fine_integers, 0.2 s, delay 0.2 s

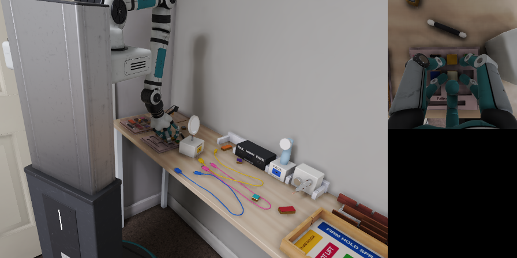R 445 -16 30, 38 -15 -91, -91 -25 -34, 39, tips 0 -36 147, 35 -11 147, 14 21 146, 12 -17 93, -18 -5 146. Base. Camera -567 -613 625, 83 38 -42, 45 -89 9
44493,-1618,2998,-23104,18501,-6076,3872,0,-3630,14672,3496,-1138,14686,1397,2060,14648,1216,-1699,9316,-1827,-537,14613,0,0,0

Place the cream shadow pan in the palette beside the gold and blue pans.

44765,-1665,4480,-23106,18503,-6080,3934,0,-3637,14671,3491,-1177,14679,1443,2128,14669,1211,-1666,9387,-2025,-664,14692,3,9,-1
